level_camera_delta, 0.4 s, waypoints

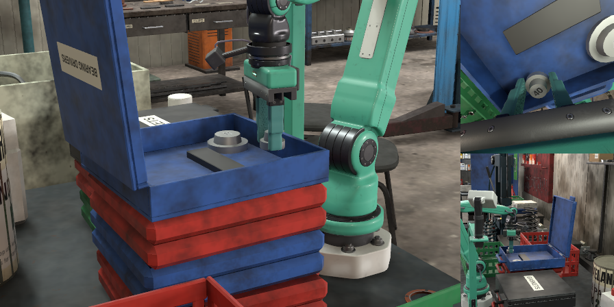R 56 320 1098, 0 100 0, -31 0 95, 38. Camera 601, -1 30 95, 100 2 0

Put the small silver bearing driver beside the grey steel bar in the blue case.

R471512531500424500462
